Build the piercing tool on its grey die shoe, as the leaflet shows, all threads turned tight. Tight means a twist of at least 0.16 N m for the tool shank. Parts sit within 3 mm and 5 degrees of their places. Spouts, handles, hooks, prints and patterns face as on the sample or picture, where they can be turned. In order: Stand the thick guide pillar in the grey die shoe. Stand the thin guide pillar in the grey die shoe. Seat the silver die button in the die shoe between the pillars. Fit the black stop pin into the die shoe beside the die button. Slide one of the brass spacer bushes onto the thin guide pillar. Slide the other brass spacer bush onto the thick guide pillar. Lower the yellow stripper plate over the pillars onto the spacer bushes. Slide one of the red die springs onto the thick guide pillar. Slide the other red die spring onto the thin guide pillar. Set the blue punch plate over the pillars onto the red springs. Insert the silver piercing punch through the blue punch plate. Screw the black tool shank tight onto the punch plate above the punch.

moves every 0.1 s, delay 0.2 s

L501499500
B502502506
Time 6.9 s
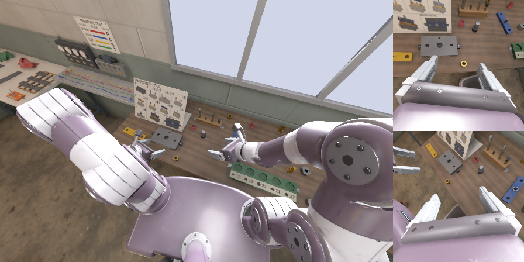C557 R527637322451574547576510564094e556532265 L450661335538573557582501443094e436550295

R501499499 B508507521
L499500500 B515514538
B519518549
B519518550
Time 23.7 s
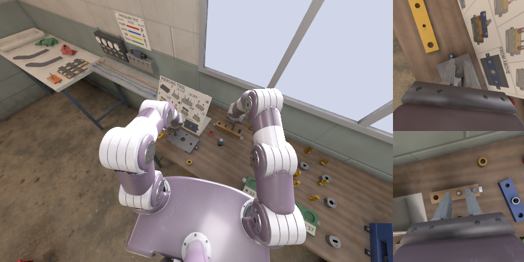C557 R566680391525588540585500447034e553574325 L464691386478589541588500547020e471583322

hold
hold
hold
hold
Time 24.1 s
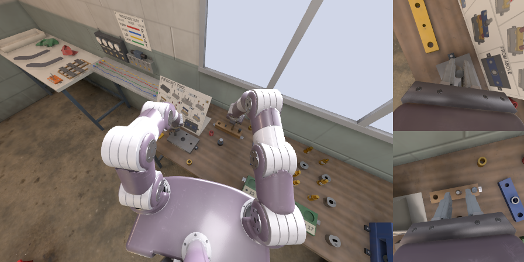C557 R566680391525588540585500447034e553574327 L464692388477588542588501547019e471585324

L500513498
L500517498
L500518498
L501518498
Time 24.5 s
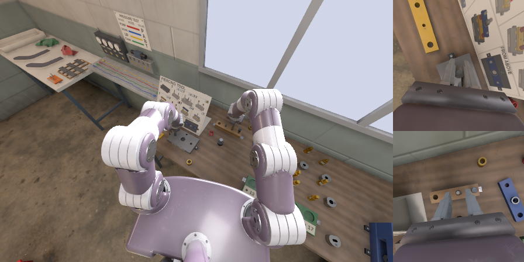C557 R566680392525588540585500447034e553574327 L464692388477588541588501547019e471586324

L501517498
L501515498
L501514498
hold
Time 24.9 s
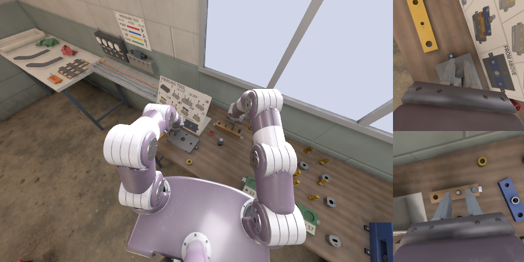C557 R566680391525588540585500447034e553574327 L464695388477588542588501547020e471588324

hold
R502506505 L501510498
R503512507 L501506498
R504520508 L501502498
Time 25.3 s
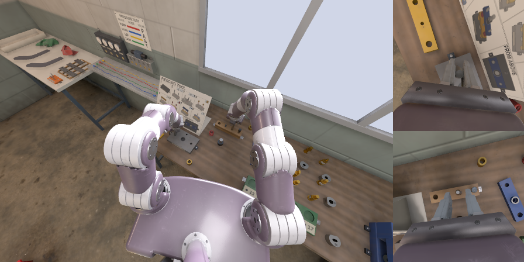C556 R566680392525588540585500447034e553574327 L464695388477588542588501547019e471588325

R505525507 L501500498499500498513
R505524505 L501499498
R504520503
R502514500 L500498498
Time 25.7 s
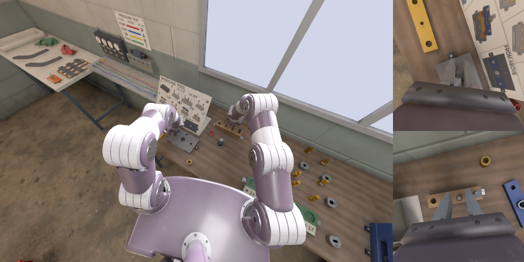C557 R567689394525588539585500447034e554582328 L464695386477588541588501547031e471587323

R500508499
hold
hold
hold
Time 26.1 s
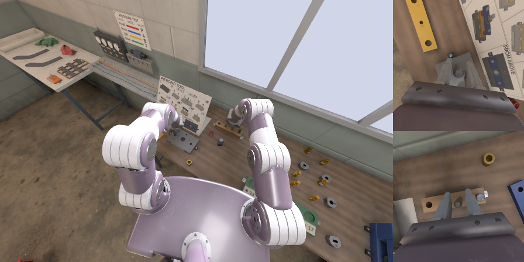C557 R568695395525588540585500447034e555589330 L464695386478589541588500547032e471587323

R500500499500500501466
hold
R501499498
hold
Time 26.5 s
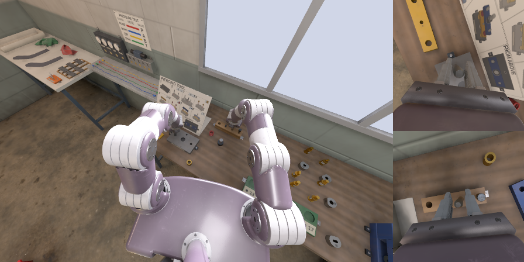C557 R568696395524589540585500447017e555589330 L464695386478589541588500547032e471587323

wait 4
R499498498 L501499499
hold
hold
R500499498 L500499498
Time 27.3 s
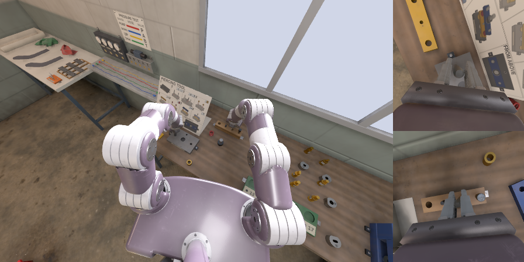C557 R568696395524589540585500447015e555589330 L464695386478589541588500547032e471587323

hold
R500498498 L500498499
R500493498 L500492499
R500485498 L500483498
R500474498 L500470498
R498465497 L498461496500499500503
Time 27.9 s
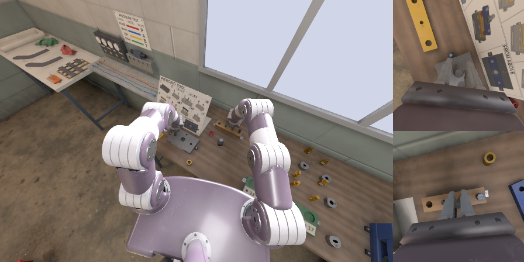C557 R568695395524588540585500447015e555588330 L464694386478589541588500547032e471586322

R485464492500497500500 L488466484500497500500
R469470488500493500500 L477477469500494500500
R457482485500491500500 L470487461499491500500
R451493483500490500500 L467494457499490500503
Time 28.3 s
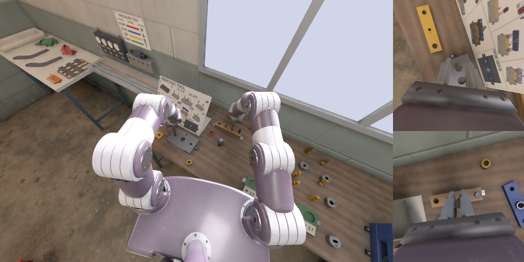C557 R567684394524588540585501448015e553577326 L463681385478589541588500548035e469573318

R449499482500489500500 L466498457499489500500e487489479
R449501482500488500500 L467498456499488500503e488487484
R449502482500488500500 L467497456499486500500e488488484
R449502482500488501500e485500495 L467497456499485500500e488490484
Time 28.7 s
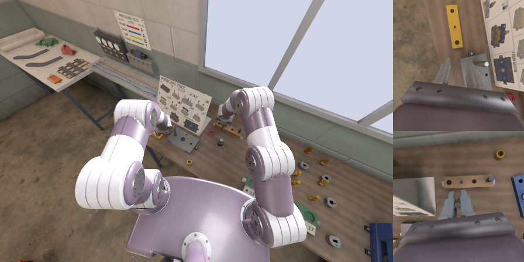C557 R545677388518588544592500462015e543570322 L449676366473589537580499561038e464567307

R450501482500487501500e474499492 L467497455499484500500e488489488
R449501481500487500500e472501491 L467497454499483500504e487487493
R449502482500488500500e473503490 L468497456499482500500e486489497
R449504483500488501500 L468498457499481500500e485490497
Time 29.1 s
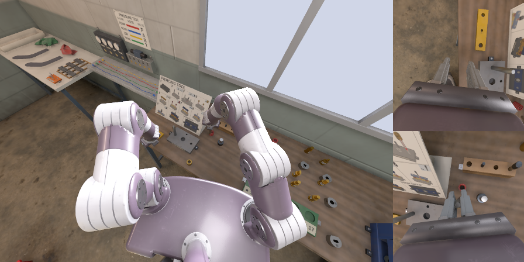C557 R522678380509588546598500480015e531569318 L434675347467590530565499576041e459561299

R452508484500488501500e487503494 L469497458499481501500e485492496
R457513484500489500500 L472497459499481501500
R471516489500493500500 L473497461499481500500
R486515494 L473497461499481500503
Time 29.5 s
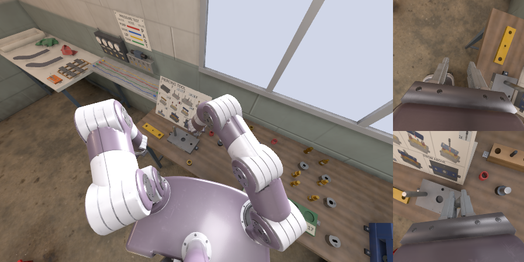C557 R500682372500588547600500498015e520572313 L420675329461590519542499591045e453558296

R496509497500499501500 L474498462499481500500
L474497462499481500500
R502499499 L474497461499482500500
L474497461499482501500
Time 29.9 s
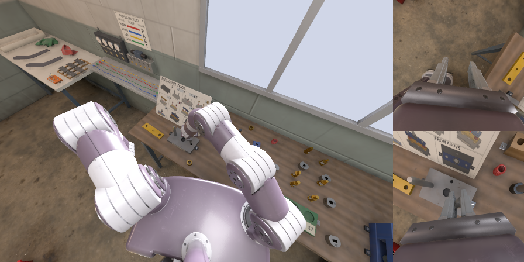C557 R492688370498588547600500505015e515578313 L409674315458590509519499598048e448556291

L474497462499482501500
L475498464499483500500
L479498470500486500500
L484498476500490500500
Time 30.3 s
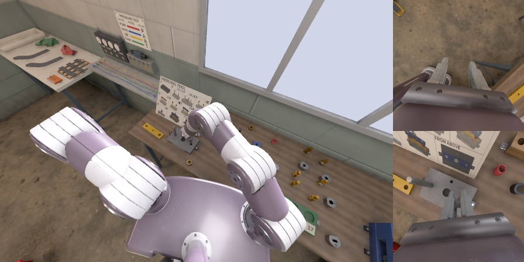C557 R492688370497588547600500505015e515578313 L396673297458591496488499599048e441555286

L492498486499495501500
L498499495499498501500
hold
hold
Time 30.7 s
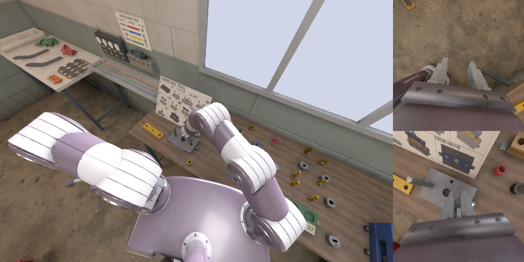C557 R492688370497588547600500505015e515578313 L389673287460591490474499597048e436555283

hold
hold
hold
hold
hold
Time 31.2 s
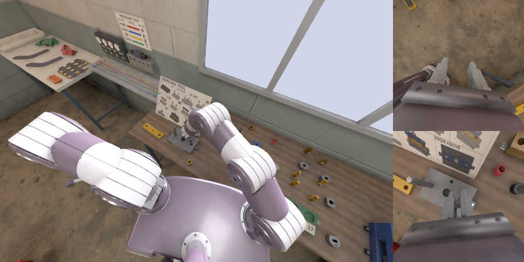C557 R492688370497588547600500505015e515578313 L389673287460591489473500596048e435555283

R503504496
R505509492
R504511494
R502511496
R501511498
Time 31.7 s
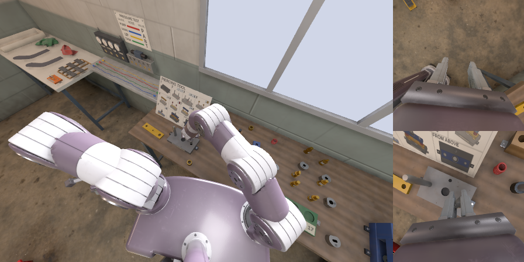C557 R493690368497588547600500505015e515579312 L389673287460591489473500596048e435555283

R501511499
R501511499
hold
hold
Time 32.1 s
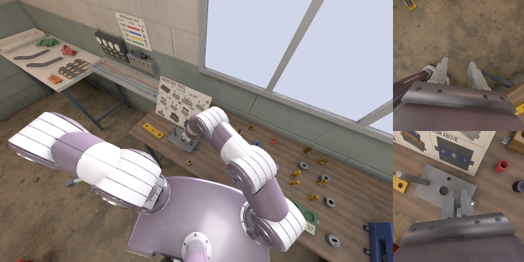C557 R493693369497588548600500505015e515582314 L389673287459591489473500596048e435556284

R502509499499499500500
hold
R502509499499500500500
hold
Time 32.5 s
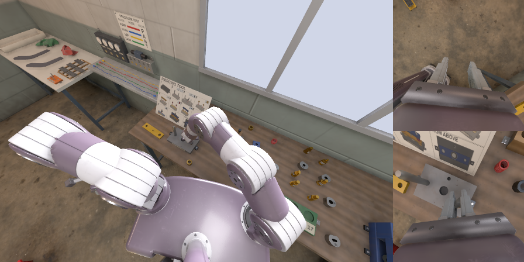C557 R493693368498588548600500505015e514582313 L388673287460591489473500596048e435556284

hold
R502513499
R502518499
R502519500
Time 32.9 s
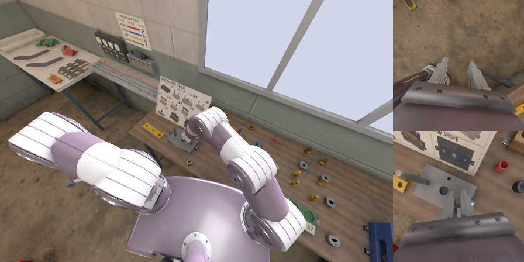C557 R493693368497588548600500506015e514583313 L388673287460591489473500596048e435556284

R502518500
R502518500
R502517499
R502515499
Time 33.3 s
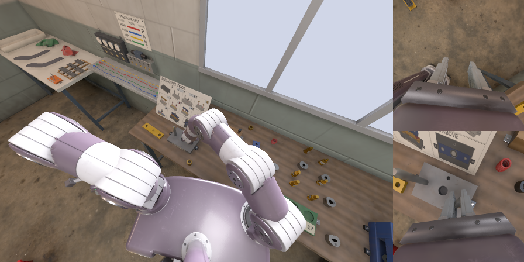C556 R493696369497588548600500505015e514585314 L388673287460591489473500596048e435556285

hold
hold
R502511499
R502507499
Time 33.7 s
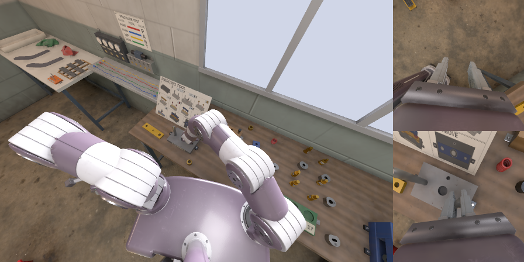C556 R493697369497588548600500505015e514586314 L388673287460591489473500596048e435556285

R502503499
R502500499499500500513
R502499499
R502498499 L501498499
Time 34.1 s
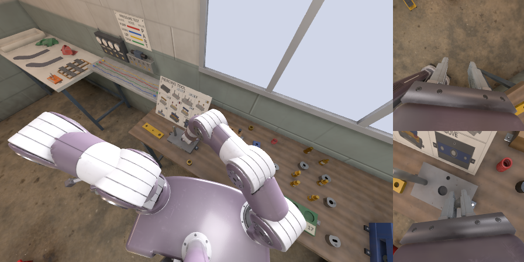C557 R493697368497588548600500505015e514585313 L389673287460591489473500596048e435555284

hold
hold
hold
R501499499 L502500500
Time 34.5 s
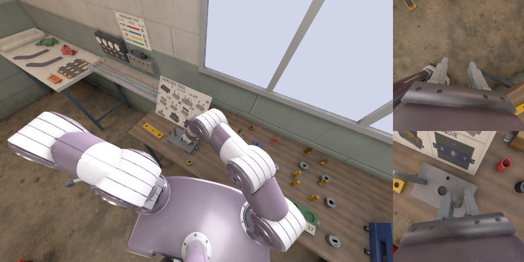C557 R493696368497588547600500505028e515585313 L389672287460591489473500596048e435555284

R501492499 L507501505500502500500
R501483498e500494498 L515501512500504500500e503499507
R501470498e502492497 L526503521500508500500e505498513
R504462499500501500500e504486494 L534505529500512499500e509499519
R522468498499504500500 L538505534501515499500e511500523
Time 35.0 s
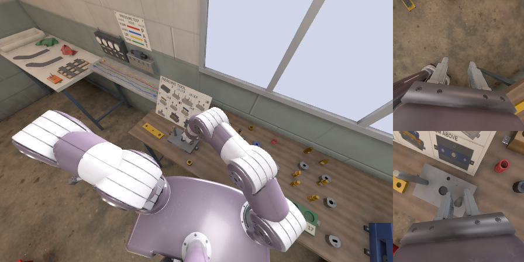C557 R493694368498588547600500505028e515582312 L391673288459591489475500597048e437555285

R540480498499507500500 L540505535501516499500
R550492499499510500500 L541505534501517499500
R555500499499512500500 L541505533501518500500
R555502498499512500500 L540505531501519499500
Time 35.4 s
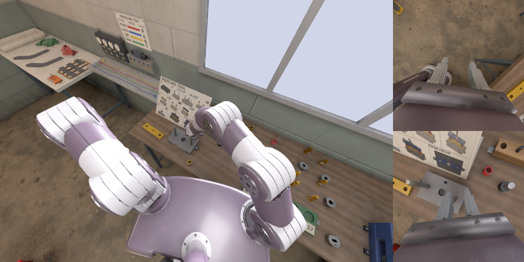C557 R502681368500588547600500500028e522572309 L407676304458591498496500600048e442556295

R555503498499512500500 L540505530501519499500
R554503498500513500500 L540505528500519499500
R554503497500513499500 L541505527500519499500
R555502497499513499500 L543505525501519499500
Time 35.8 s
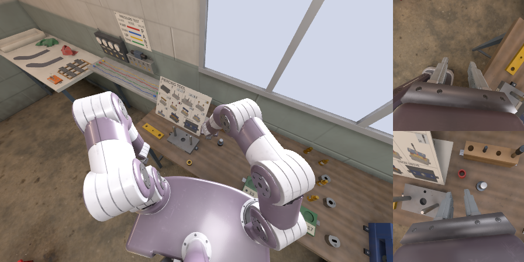C557 R525681368507589545598501482028e534570309 L425678318459591510524500597048e452558302

R555502498499514500500 L544505524501518499500
R555502498499514500500 L547506523501518499500
R555502498500514500500 L549506523501519499500
R554503497500514499500 L549505520500518499500
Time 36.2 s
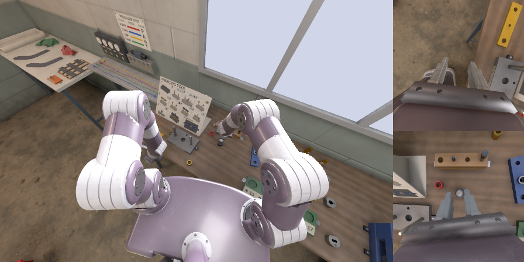C557 R548683368516590541593501463028e546570310 L443681329463591520549501587048e464560307

R554502497499514499500 L551505518500517499500
R554502497499513500500 L552506517500517499500
R554503498500513500500 L552506516500516499500
R552504498500513500500 L552505514501514499500
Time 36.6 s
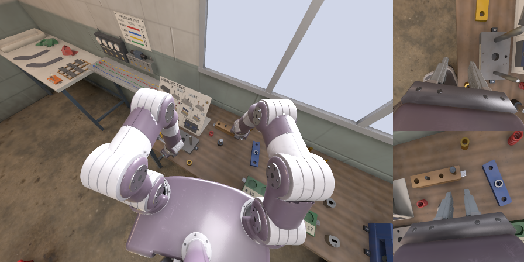C557 R572684367524590536583500445028e558571313 L464684338470591529570501571048e478563311

R547506497499512500500 L552505512501513499500
R534509498500508499500 L552506510500512499500
R520510499500505499500 L549506510500510499500
R508506499 L537504508501507499500
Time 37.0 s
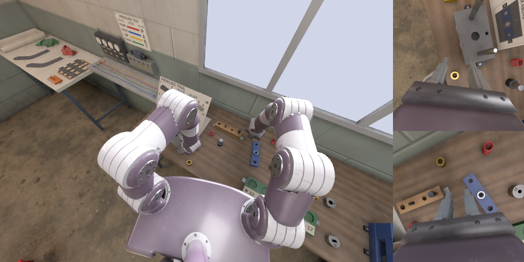C557 R594686367529591530571501430028e570573316 L487686345476591535584501554048e492566312

L524502505501505499500
L512500502
hold
hold
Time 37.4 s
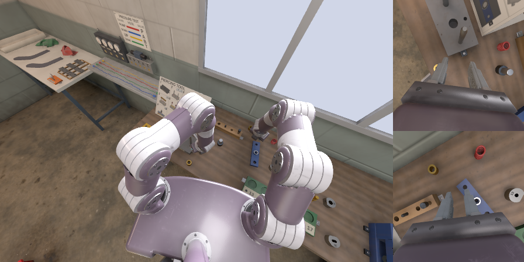C557 R599690366531591529568500427028e573577316 L503689348480590538590501545048e502570312

hold
hold
hold
R498499499
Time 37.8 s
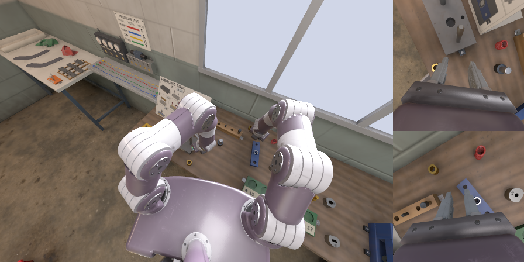C557 R600689367531591529568500427028e573577317 L505689348481590538590500544048e503570313

L498500500
hold
hold
R499499499e503494511 Le505497508
Re504493513 Le505497508
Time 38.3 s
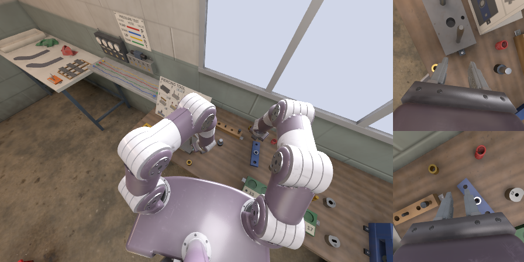C557 R599689367531591529568500427028e573577317 L505689348481590538590500544048e502570313

hold
hold
B502502497
B508506487
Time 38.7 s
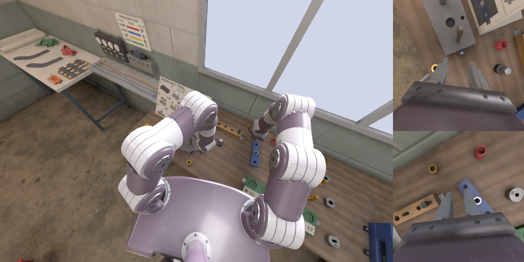C557 R599689367531591529568500427028e573575320 L504689348481590538590500544048e503569314

B517513472
B527519458
B534524448
B539527439
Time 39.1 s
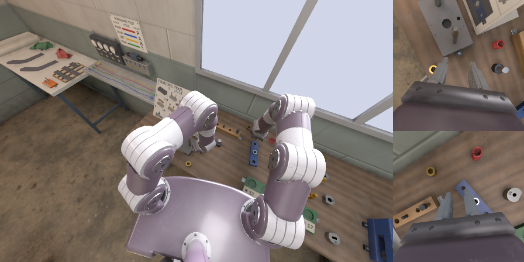C556 R599689368531590529568500427028e573575322 L504688350481590539590500544048e503569317

B544530432
B547532428
B546531429
B543529432
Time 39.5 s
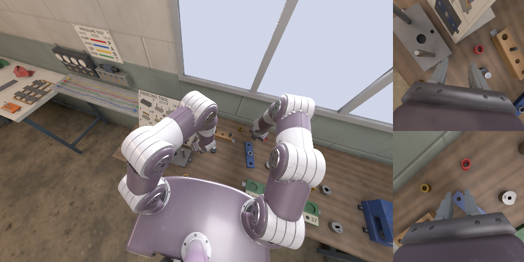C557 R599689367531591529568500427028e575575321 L505689349481590538590500544048e505569317

B540527437
B534524446
B527519458
B518513471
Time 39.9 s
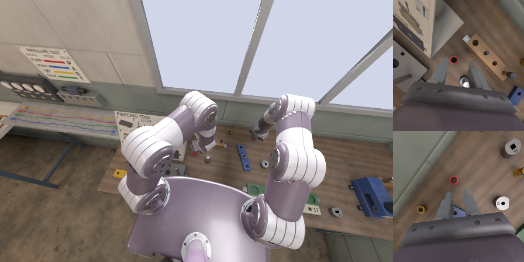C557 R599689366531591529568500427028e574575319 L505689348481591538590500544048e504569313

B509507485
hold
hold
hold
